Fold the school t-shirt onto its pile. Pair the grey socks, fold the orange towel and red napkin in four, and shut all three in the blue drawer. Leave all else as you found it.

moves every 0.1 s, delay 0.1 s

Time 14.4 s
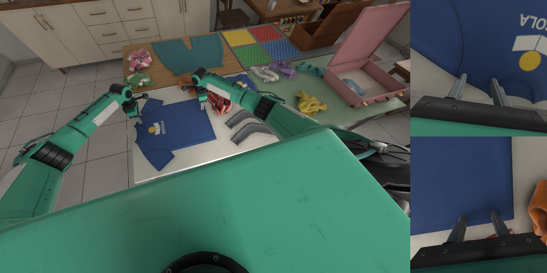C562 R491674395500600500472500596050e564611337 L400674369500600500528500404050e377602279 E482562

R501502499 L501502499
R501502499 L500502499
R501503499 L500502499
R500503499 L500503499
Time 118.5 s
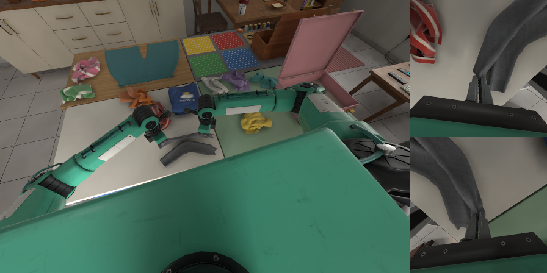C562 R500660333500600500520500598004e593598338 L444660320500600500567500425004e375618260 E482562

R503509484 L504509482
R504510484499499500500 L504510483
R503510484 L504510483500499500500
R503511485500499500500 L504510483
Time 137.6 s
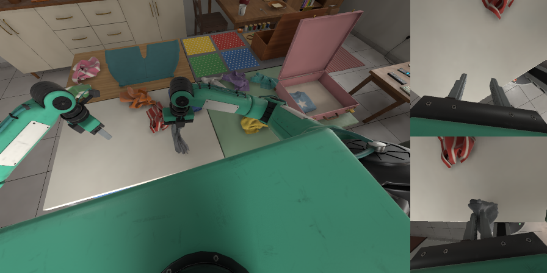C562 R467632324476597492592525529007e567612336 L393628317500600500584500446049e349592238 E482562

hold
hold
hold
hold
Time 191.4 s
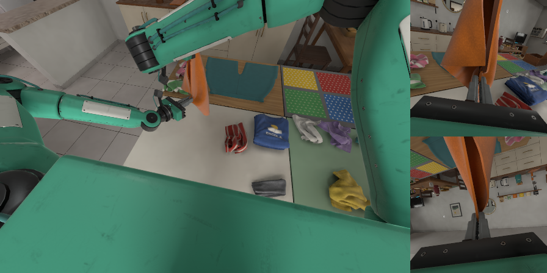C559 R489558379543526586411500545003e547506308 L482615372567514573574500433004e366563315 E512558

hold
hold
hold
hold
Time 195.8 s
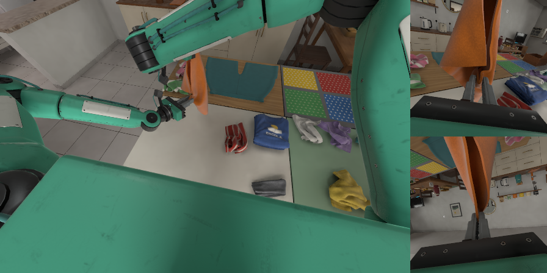C559 R489558379544526586411500545003e547506308 L482615372567514573574500433025e366563315 E512558

hold
hold
hold
hold
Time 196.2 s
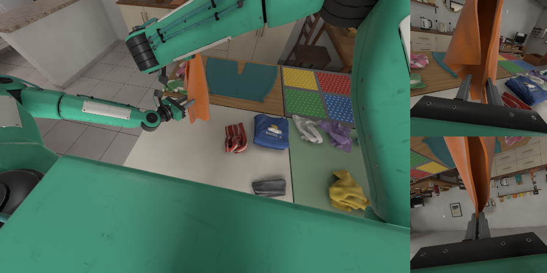C559 R489558379544526586411500545003e547506308 L482615372567514573574500433030e366563315 E512558

hold
hold
hold
hold
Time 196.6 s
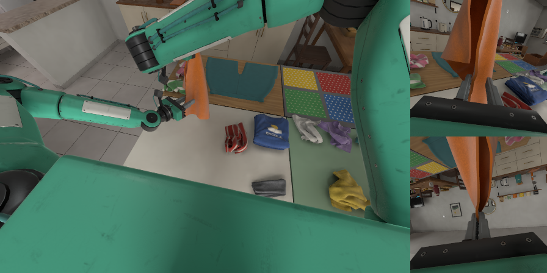C559 R489558379544526586411500545003e547506308 L482615372567514573574500433030e366563315 E512558

hold
hold
hold
hold
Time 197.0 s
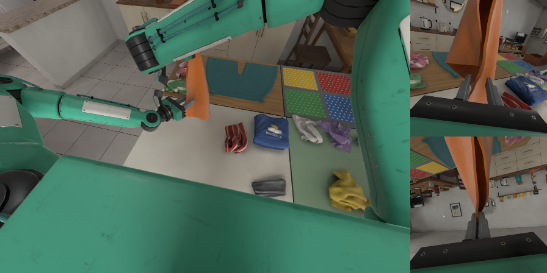C559 R489558379544526586411500545003e547506308 L482615372567514573574500433030e366563315 E512558

L498499496
L496499493501500500503
L493499489
L490499487500499500503
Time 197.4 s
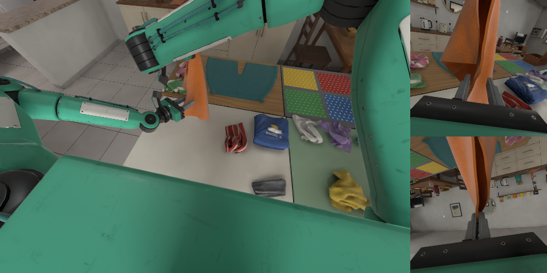C559 R489558379543526586411500545003e547506308 L481615370567514573574500433033e365563314 E512558

L487499484
L485500482
L486503481
L487507482500499501500
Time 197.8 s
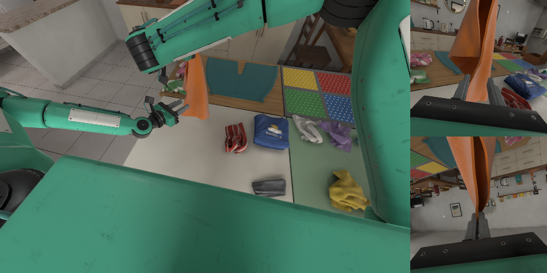C559 R489558379543526586411500545003e547506308 L473616362566514574574500433036e358563305 E512558

L488512484
L489517486500499501500
L490519488
L492519489499499501500e497510493
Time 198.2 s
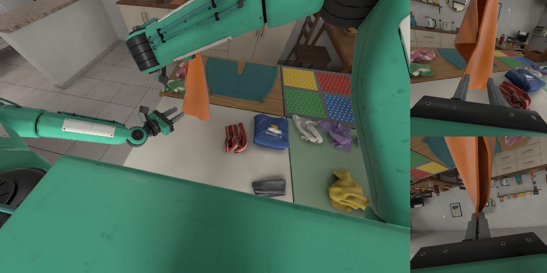C559 R489558380543526586411500545003e547506308 L469622357565515575575501434036e356565301 E512558

L494517491499498501500e499510496
L495515493e501505501
L497511495e501504501
L499508497499500500500
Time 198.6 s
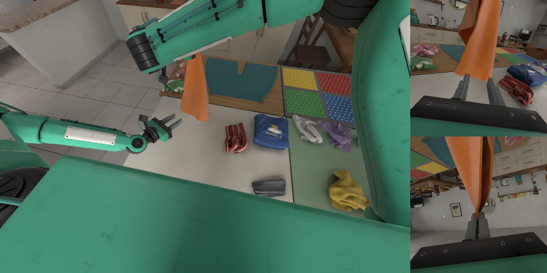C559 R489558380544526586411500545003e548506308 L466630354563516576576501436036e355569300 E512558

L500503498
hold
hold
hold
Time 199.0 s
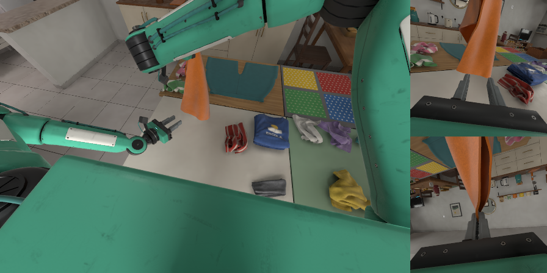C559 R489558380544526586411500545003e548506308 L465631353563517575577500436036e355569300 E512558

hold
hold
hold
hold
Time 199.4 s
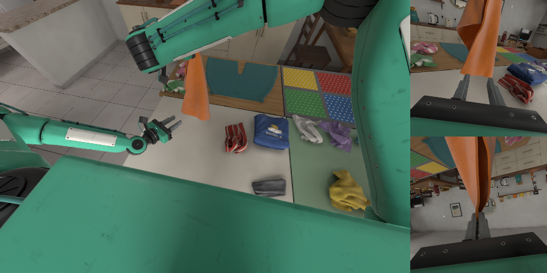C559 R489558380544526586411500545003e548506308 L465631353563517575577500436036e355569300 E512558

hold
hold
hold
hold
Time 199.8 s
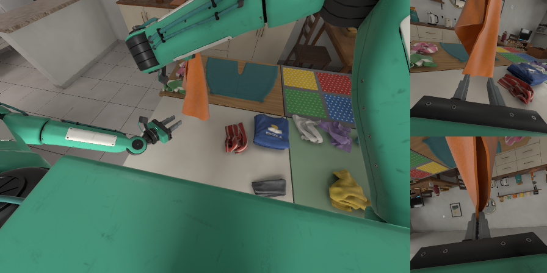C559 R489558380544526586411500545003e548506308 L465631353563517575577500436036e355569300 E512558

hold
hold
hold
hold
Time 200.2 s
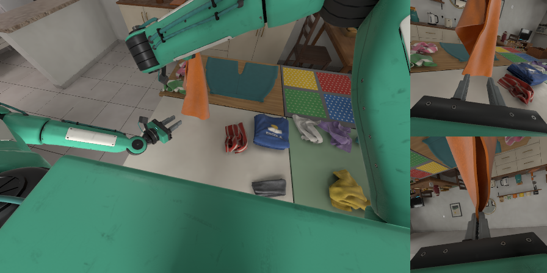C559 R489558380544526586411500545003e548506308 L465631353563517575577500436036e355569300 E512558

hold
hold
hold
hold
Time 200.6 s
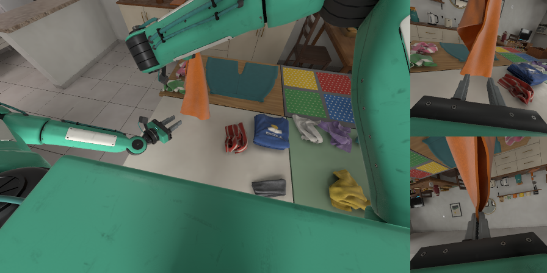C559 R489558380544526586411500545003e548506308 L465631353563517575577500436036e355569300 E512558

hold
hold
hold
hold
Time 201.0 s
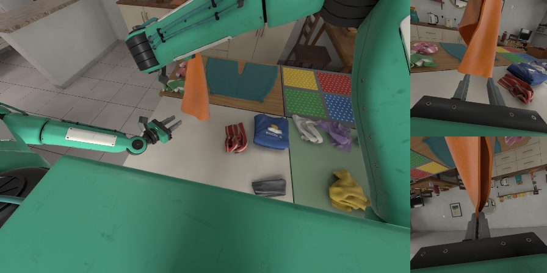C559 R489558380544526586411500545003e548506308 L465631353563517575577500436036e355569300 E512558

hold
hold
hold
hold
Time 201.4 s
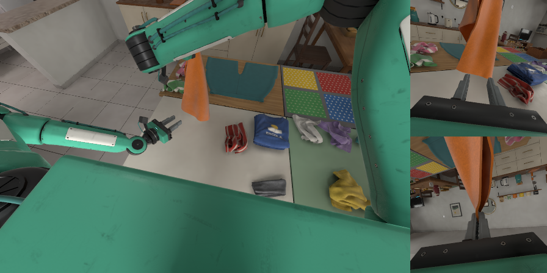C559 R489558380544526586411500545003e548506308 L465631353563517575577500436036e355569300 E512558

hold
hold
hold
hold
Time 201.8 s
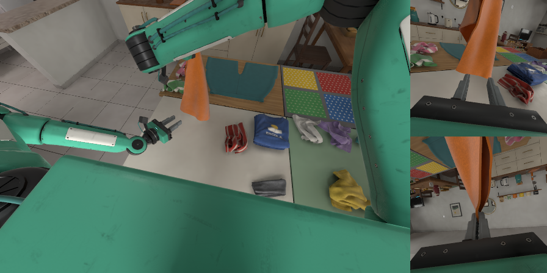C559 R489558380544526586411500545003e548506308 L465631353563517575577500436036e355569300 E512558

hold
hold
hold
hold
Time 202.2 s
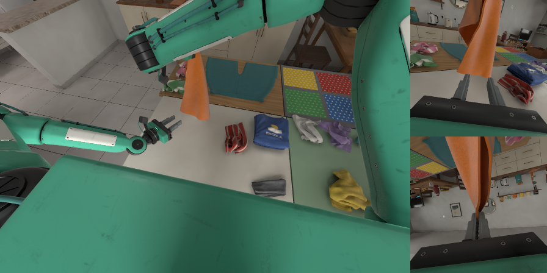C559 R489558380544526586411500545003e548506308 L465631353563517575577500436036e355569300 E512558

hold
hold
hold
hold
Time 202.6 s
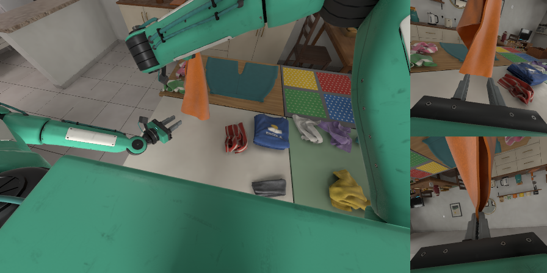C559 R489558380544526586411500545003e548506308 L465631353563517575577500436036e355569300 E512558

hold
hold
hold
hold
